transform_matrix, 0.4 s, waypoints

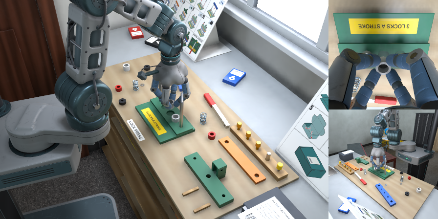R 484 56 86, -1 0 -100, 57 82 -1, 21, tips 0 -20 157, 20 0 157, 0 20 157, -20 0 157. Base. Camera 217 -793 826, 21 72 -66, 96 -29 -2
matrix: -0.820 0.572 -0.009 0.484 0.572 0.821 -0.004 0.056 0.005 -0.008 -1.000 0.086; gripper: 0.021; thumb: 0.000 -0.020 0.157; index: 0.020 0.000 0.157; middle: 0.000 0.020 0.157; ring: -0.020 0.000 0.157
base: 0.000 0.000 0.000

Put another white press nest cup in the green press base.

matrix: -0.820 0.573 -0.003 0.485 0.573 0.820 -0.003 0.057 0.001 -0.004 -1.000 0.062; gripper: 0.006; thumb: 0.000 -0.011 0.153; index: 0.006 0.000 0.150; middle: 0.000 0.006 0.150; ring: -0.006 0.000 0.150
